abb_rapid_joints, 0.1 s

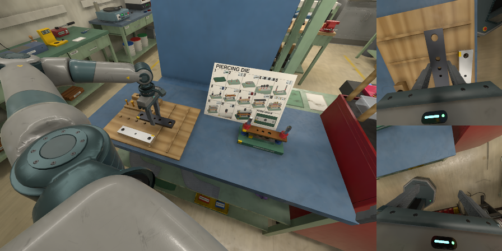R joints 68 54 -49 133 -84 115 -104, 438 -282 234, 0 0 -100, 0 -100 0, 128. L joints 85 93 -100 120 -96 76 -42, 391 541 85, 1 -3 -100, -93 -36 0, 50. Torso joints 735. Base. Head 42 48. Camera 112 55 638, 49 44 -75, 67 -74 0
T_ROB_R: MoveAbsJ [68.0,53.7,-49.5,133.2,-84.1,115.0,-103.9], vmax, fine, tool0;
T_ROB_R: g_MoveTo 128.0;
T_ROB_L: MoveAbsJ [85.3,92.9,-99.8,119.6,-96.0,75.9,-41.6], vmax, fine, tool0;
T_ROB_L: g_MoveTo 50.0;
Set_torso [735.0];
Set_base [0.0,0.0,0.0];
Set_head [42.1,48.4];

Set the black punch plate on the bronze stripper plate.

T_ROB_R: MoveAbsJ [67.9,53.8,-49.5,133.1,-84.3,115.0,-104.0], vmax, fine, tool0;
T_ROB_L: MoveAbsJ [87.7,86.5,-95.7,121.7,-93.5,82.2,-33.4], vmax, fine, tool0;
T_ROB_L: g_MoveTo 39.9;
